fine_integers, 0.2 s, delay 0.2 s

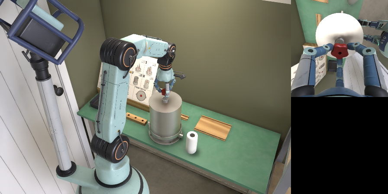R 414 -105 321, 0 0 -100, -84 54 0, 41, tips 0 -27 147, 26 15 147, -23 14 146. Base. Camera -605 -401 1203, 70 28 -65, 33 -94 -5
41417,-10483,32149,-15085,27527,10,4051,0,-2716,14684,2611,1515,14665,-2332,1444,14612,0,0,0

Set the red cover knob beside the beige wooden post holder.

38747,-5244,34703,-12857,28668,79,2522,0,-1004,13985,567,104,13753,-544,409,13708,-2,1,1
